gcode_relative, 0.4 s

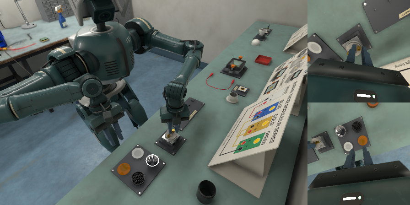R 353 -271 158, 33 -4 -94, -13 -99 -1, 24. L 451 -50 69, 0 -1 -100, 71 71 -1, 18. Base. Camera 714 -489 671, -48 58 -66, 79 62 -3

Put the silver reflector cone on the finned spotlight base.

T2 G91 G1 X0.7 Y0.5 Z3.0 A0.3 B0.3 C44.6 S18.4
